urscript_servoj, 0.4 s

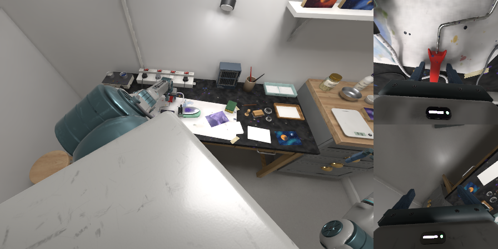R joints 47 0 67 0 -114 0, 724 -239 305, 0 0 -100, 0 100 0, 110. L joints 22 42 31 40 -49 7, 494 779 21, 22 22 -95, -70 71 0, 55. Torso joints 931. Camera 98 59 849, 34 44 -83, 79 -61 0
servoj([0.8217, 0.0016, 1.1700, 0.0004, -1.9906, -0.0014]) # right
rq_move(0) # right
servoj([0.3849, 0.7400, 0.5389, 0.7054, -0.8513, 0.1239]) # left
rq_move(129) # left
set_torso([0.931])

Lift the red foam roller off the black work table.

servoj([0.8223, 0.0013, 1.1691, 0.0003, -1.9902, -0.0015]) # right
servoj([0.3821, 0.7393, 0.5438, 0.7023, -0.8489, 0.1285]) # left
rq_move(244) # left
